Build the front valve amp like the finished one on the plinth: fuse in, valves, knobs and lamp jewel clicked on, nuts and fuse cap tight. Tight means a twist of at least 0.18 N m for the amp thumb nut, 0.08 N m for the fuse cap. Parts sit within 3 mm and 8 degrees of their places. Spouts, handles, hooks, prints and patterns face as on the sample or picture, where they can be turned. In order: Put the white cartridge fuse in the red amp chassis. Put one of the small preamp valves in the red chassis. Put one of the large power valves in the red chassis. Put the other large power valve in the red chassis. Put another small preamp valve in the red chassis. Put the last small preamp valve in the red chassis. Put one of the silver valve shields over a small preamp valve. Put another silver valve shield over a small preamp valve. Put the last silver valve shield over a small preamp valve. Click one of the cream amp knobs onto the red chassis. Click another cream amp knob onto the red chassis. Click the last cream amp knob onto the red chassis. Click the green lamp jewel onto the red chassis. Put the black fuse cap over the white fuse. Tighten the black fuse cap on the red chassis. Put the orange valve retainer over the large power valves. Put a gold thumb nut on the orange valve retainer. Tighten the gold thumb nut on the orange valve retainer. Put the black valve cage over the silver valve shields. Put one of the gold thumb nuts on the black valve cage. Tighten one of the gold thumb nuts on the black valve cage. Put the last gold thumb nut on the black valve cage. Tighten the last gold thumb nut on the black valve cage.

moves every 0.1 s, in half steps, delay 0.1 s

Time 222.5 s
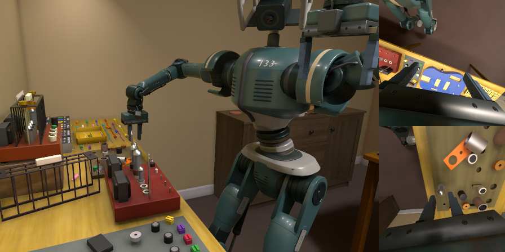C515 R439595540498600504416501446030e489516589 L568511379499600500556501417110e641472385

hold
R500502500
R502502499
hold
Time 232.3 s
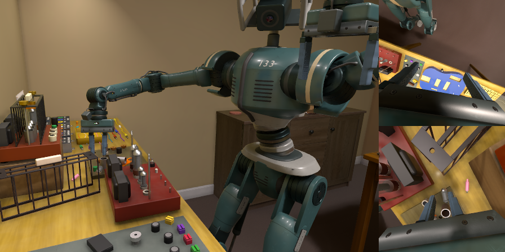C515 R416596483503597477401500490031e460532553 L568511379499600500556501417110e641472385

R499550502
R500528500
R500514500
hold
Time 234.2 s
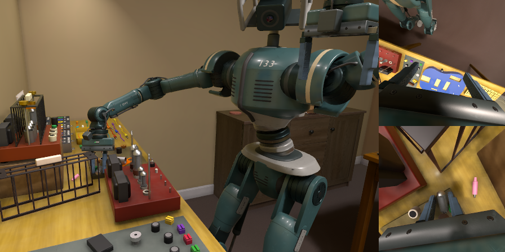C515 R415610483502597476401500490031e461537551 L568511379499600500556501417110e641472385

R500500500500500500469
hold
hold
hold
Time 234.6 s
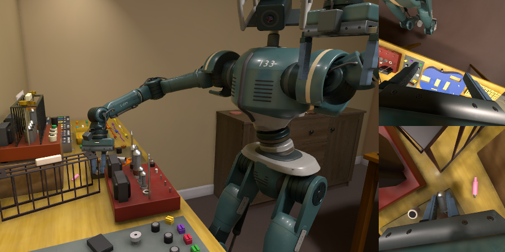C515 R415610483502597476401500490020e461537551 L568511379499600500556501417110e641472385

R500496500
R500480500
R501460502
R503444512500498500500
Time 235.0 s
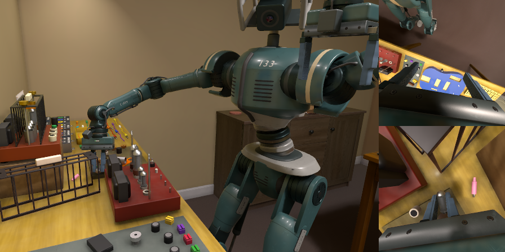C515 R415606484502597476401500490020e461536552 L568511379499600500556501417110e641472385

R508436523500496500500
R517442547502492499500
R528454569500486500500
R533472586499484498500
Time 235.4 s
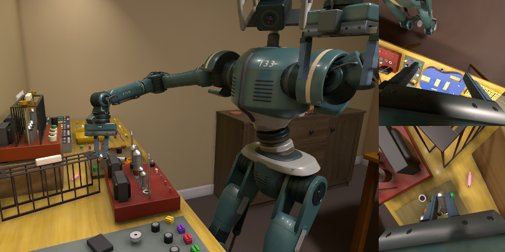C515 R419594492503597477401499484020e464530562 L568511379499600500556501417110e641472385

R537486594499484498500
R537500595499482498500
R538508597500482500500
R538518597502482499500
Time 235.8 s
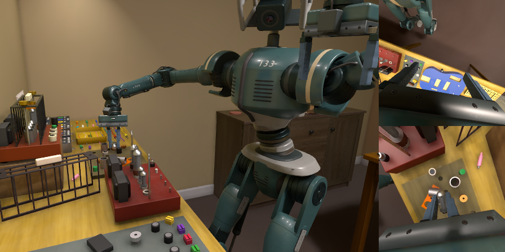C515 R427593513507597477404500472020e474525577 L568511379499600500556501417110e641472385

R537524595502484499500
R536532592499484498500
R533538588499484498500
R527542575500486500500
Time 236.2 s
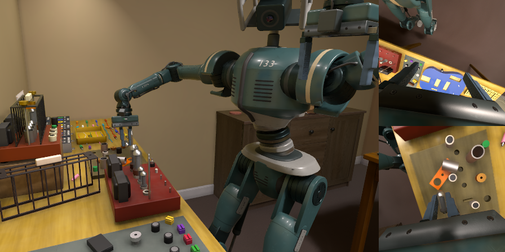C515 R434600532510597478408501461020e484519586 L568511379499600500556501417110e641472385

R523546558500490500500
R514544535500494500500
R507538517
R502524506
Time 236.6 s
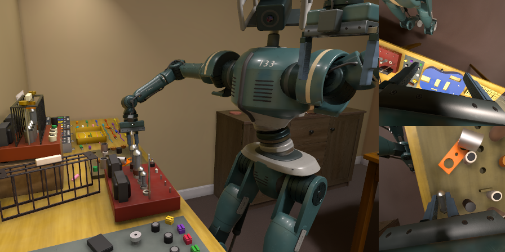C515 R437608540511597478410500456020e486518587 L568511379499600500556501417110e641472385

R500512500
R498504499
hold
hold
R500500500500498500510
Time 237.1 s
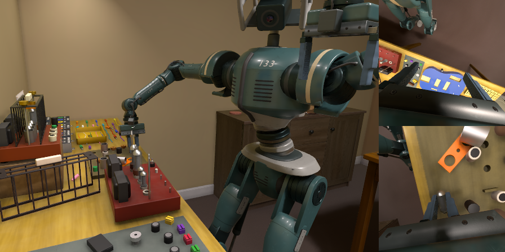C515 R437610541511597479410501456020e485518587 L568511379499600500556501417110e641472385

hold
R500500500500500500500
hold
R500500500502500501500
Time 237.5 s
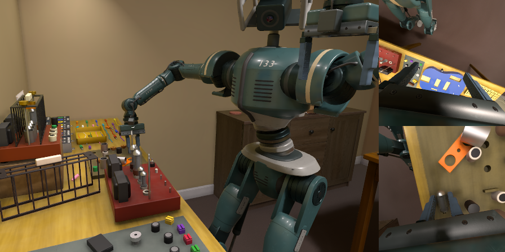C515 R437610541511597479410501456030e485518587 L568511379499600500556501417110e641472385

R500498500512500507500
R501496502524500512500
R501496502529500515500
R499498502531500514500
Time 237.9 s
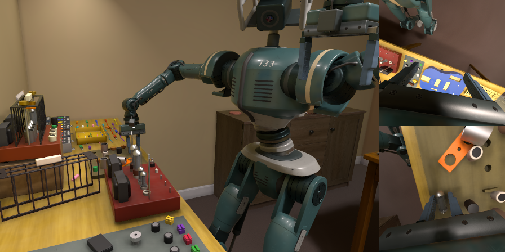C515 R437609541505599490410500456030e485518586 L568511379499600500556501417110e641472385

R499498502532500516500
R499498502532500516500
R499498502532500516500
R498498501532500516500
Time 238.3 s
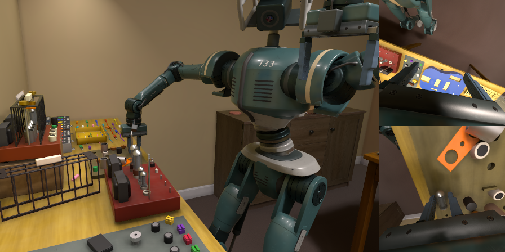C515 R437609541494599513410500456030e483521584 L568511379499600500556501417110e641472385

R499500502533500516500
R499500502533500516500
R499500502532500516500e474522474
R499500502532500516500
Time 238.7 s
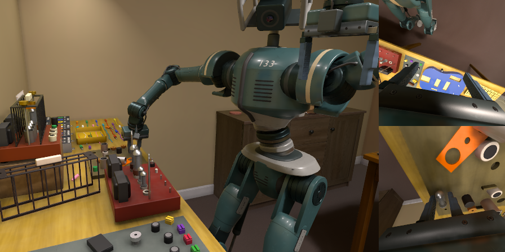C515 R437609542483592535410500456030e478526580 L568511379499600500556501417110e641472385

R499498502532500516500
R501500504531500514500
R499500502527500513500
R501502502521500509500
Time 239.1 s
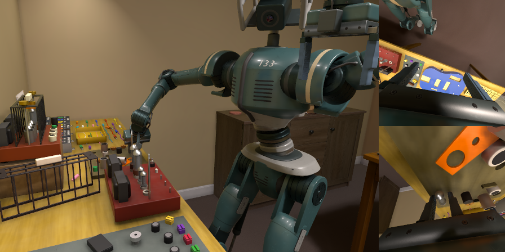C515 R437609542473579555410500456030e473531574 L568511379499600500556501417110e641472385

R500502500512500505500
R500502500
hold
hold
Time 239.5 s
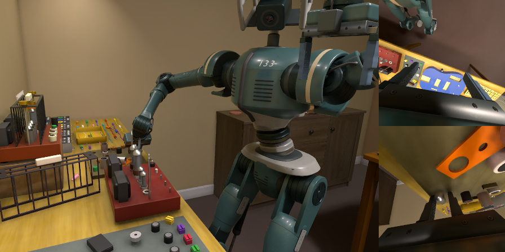C515 R437609543471574560410500456030e472533572 L568511379499600500556501417110e641472385

hold
R500500500500500500470
hold
hold
hold
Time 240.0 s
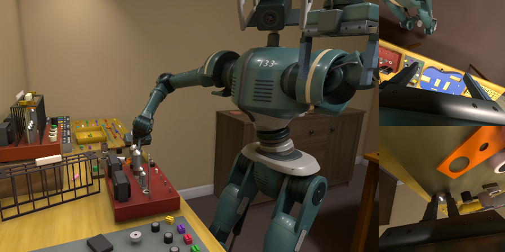C515 R437609543471574560410500456020e472533572 L568511379499600500556501417110e641472385

hold
hold
R500492500498500499500
R499478498490502494500
R501472498481504491500
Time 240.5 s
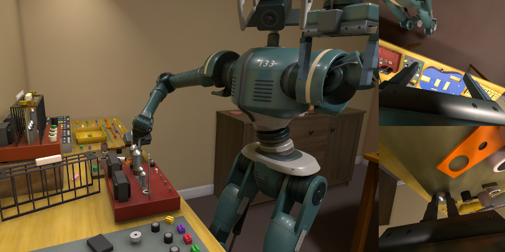C515 R437607542472576558410501456019e473531573 L568511379499600500556501417110e641472385

R501478496473504487500
R500484494469504486500
R502488493467504484500
R502490493465506485500
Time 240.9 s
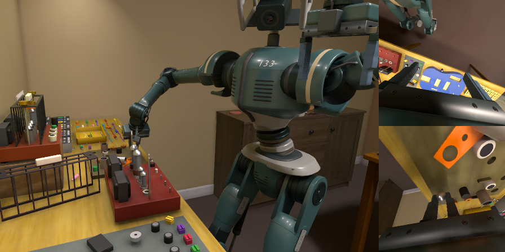C515 R437603541482589541409501459019e477525580 L568511379499600500556501417110e641472385

R502492493465506485500
R500492494465504485500
R501494496465504485500
R500494494465504485500
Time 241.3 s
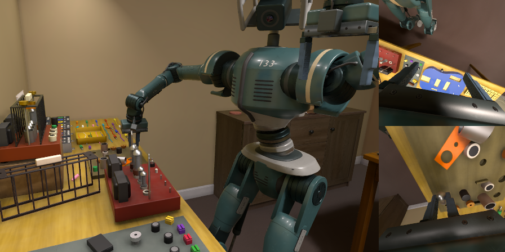C515 R437602540493598517408500462019e483520585 L568511379499600500556501417110e641472385

R502494493465506487500
R502496493465506487500
R503496495465504487500
R503496495465504487500
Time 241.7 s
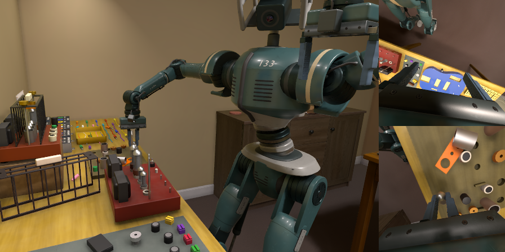C515 R438601538503600492406500465019e487516588 L568511379499600500556501417110e641472385

R502498493465504487500
R502498493465506487500
R502498493463506487500
R504498493463504487500
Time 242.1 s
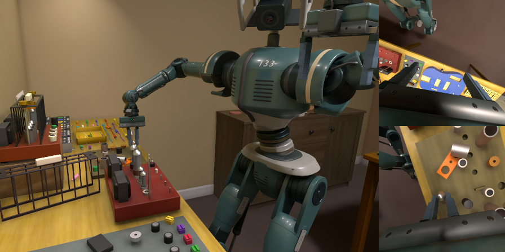C515 R438600537511594466405500469019e489515589 L568511379499600500556501417110e641472385

R502498491464504489500
R502498491464504489500
R502498493464504489500
R504502493464504489500
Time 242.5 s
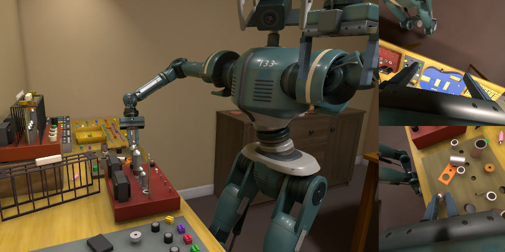C515 R439600536517580443404500472019e488516589 L568511379499600500556501417110e641472385

R504506491464504489500
R500506494473504491500
R499506496
hold
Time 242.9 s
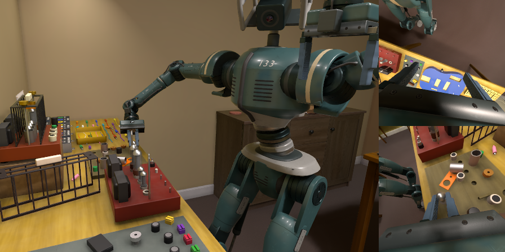C515 R439601535520567429403501474019e486519587 L568511379499600500556501417110e641472385

hold
R500502500
hold
hold
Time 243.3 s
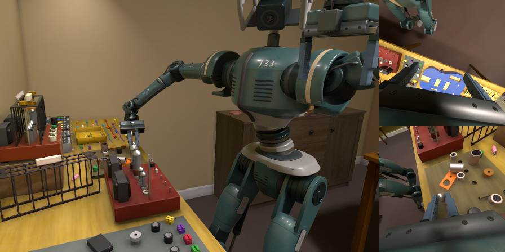C515 R439601534520567429403501474019e485519587 L568511379499600500556501417110e641472385

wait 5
R500504500
R498510501
R500512500
R500510500
hold
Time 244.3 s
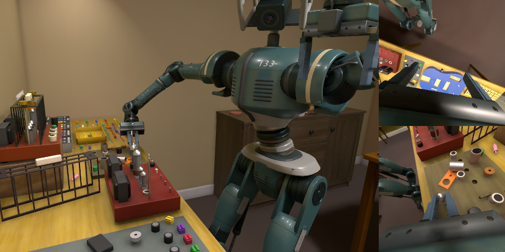C515 R439603534520567429403501474019e485520586 L568511379499600500556501417110e641472385

R500502500500500500511
hold
hold
hold
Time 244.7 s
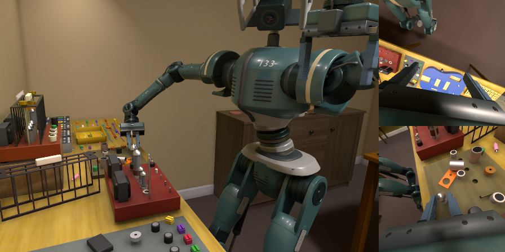C515 R439604534520567429403501474030e485520586 L568511379499600500556501417110e641472385

R500498500
R498486501509500502500
R499474502518498505500
R501472502527498507500
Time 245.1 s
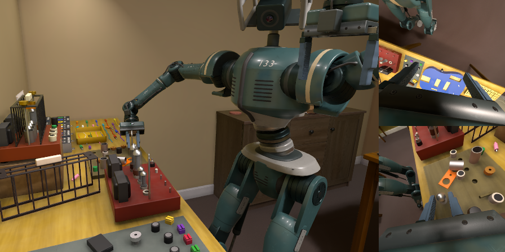C515 R438601535519572433404501473030e486518587 L568511379499600500556501417110e641472385

R502480501532498510500
R500484500534498511500
R498486501536498511500
R499488502536498509500
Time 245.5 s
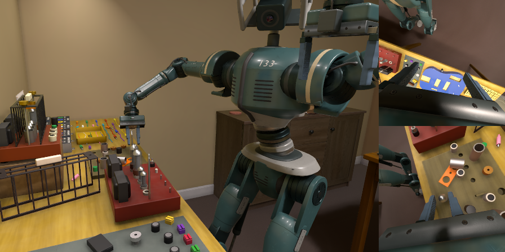C515 R439597535514587453404500472030e490514590 L568511379499600500556501417110e641472385

R501490502536498511500
R501492502536498511500
R501494502536498511500
R501496502536498511500
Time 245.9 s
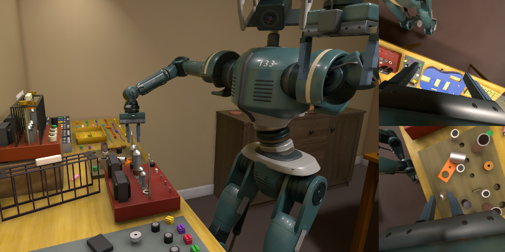C515 R439595535507597477404501471030e489514589 L568511379499600500556501417110e641472385

R498496501534498511500
R498496501527498509500
R498498501523498508500
R500500500514500504500
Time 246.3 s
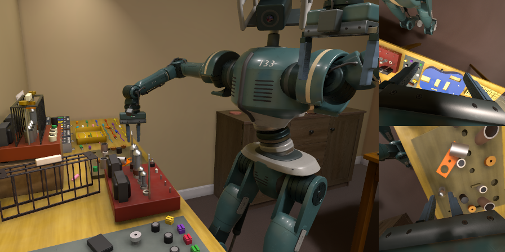C515 R438595535501600498405500469030e486516587 L568511379499600500556501417110e641472385

hold
hold
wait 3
R501500502
hold
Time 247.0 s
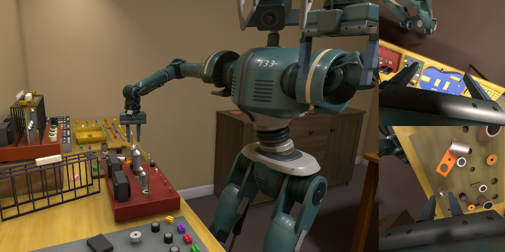C515 R439595535500600501405500470030e486516587 L568511379499600500556501417110e641472385

hold
hold
R500520500
R501538502
R501546502
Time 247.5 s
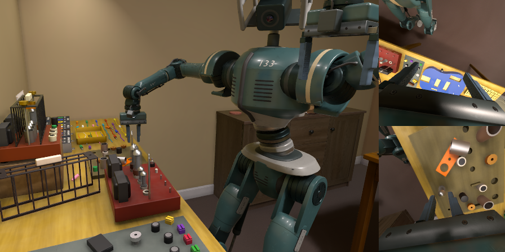C515 R439597535500600501405500470030e485517587 L568511379499600500556501417110e641472385

R500542500
R499526498
R500510500
hold
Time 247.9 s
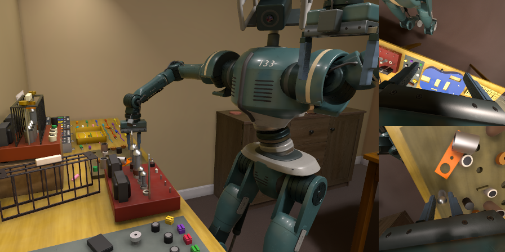C515 R439604535500600501405500470030e484519586 L568511379499600500556501417110e641472385

R500500500500500500470
hold
hold
hold
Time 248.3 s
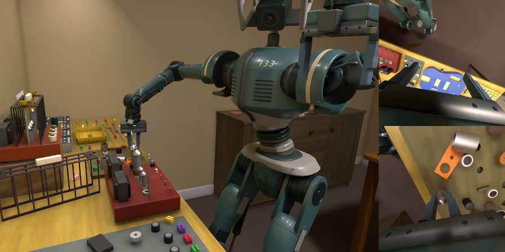C515 R439604536500600501405500470020e484519586 L568511379499600500556501417110e641472385

R500496500
R501480496
R505462488
R517450464
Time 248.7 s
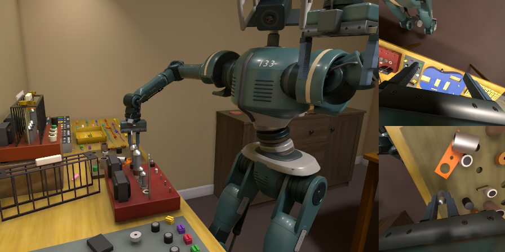C515 R439602535500600500405500470020e484518586 L568511379499600500556501417110e641472385

R531448439
R547450422
R558454419
R565456415
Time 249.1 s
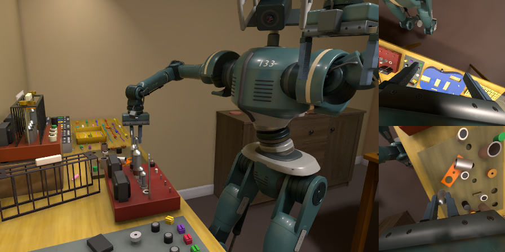C515 R446591522500600501405500470020e482520584 L568511379499600500556501417110e641472385

R567460415e462518469
R565464413e455520457
R559466408e444522441
R554468404
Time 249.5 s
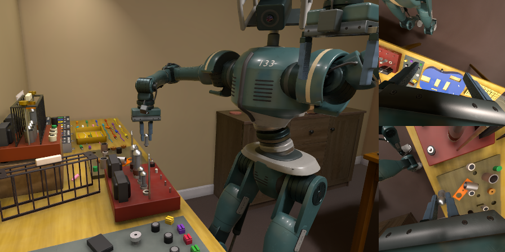C515 R460583504500600500405500470020e473524575 L568511379499600500556501417110e641472385

R545470400
R535472395
R521476390
R510478387
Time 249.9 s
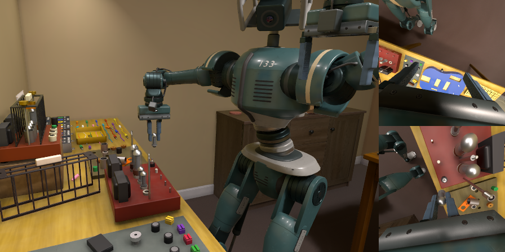C515 R469577482500600501405500470020e460530552 L568511379499600500556501417110e641472385

R502482387
R495486387
R492492384
R491498386
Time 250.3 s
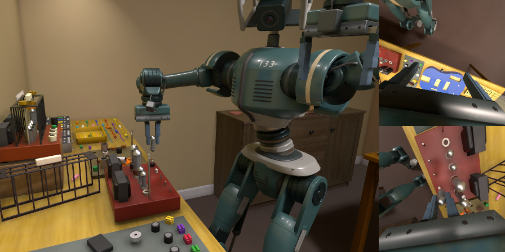C515 R469573459500600501405501470020e454531527 L568511379499600500556501417110e641472385

R493504388
R499518399
R503534414
R506552446
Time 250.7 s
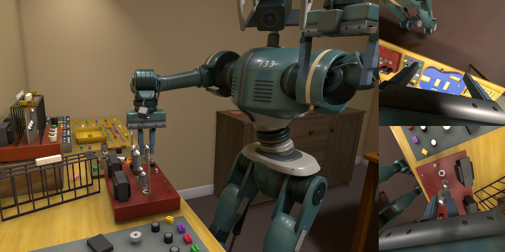C515 R468575436500600501405501470020e456532506 L568511379499600500556501417110e641472385

R505562472
R502560491
R499548498
R500530500
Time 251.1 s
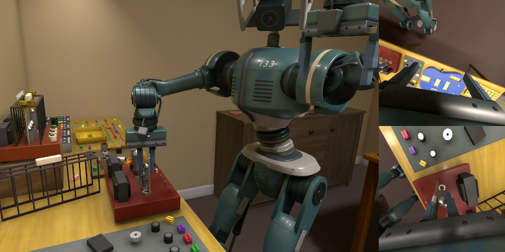C515 R468587431500600501405500470020e458538504 L568511379499600500556501417110e641472385

R500514500
R500504500
R500502500
hold
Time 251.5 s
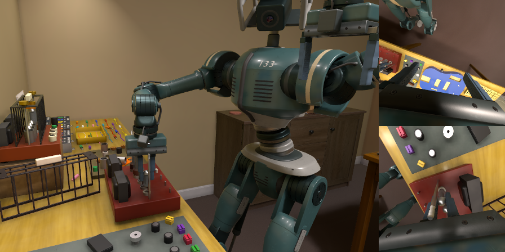C515 R468590430500600500405500470020e459538504 L568511379499600500556501417110e641472385

hold
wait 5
R501510502
R501520502
R501522502
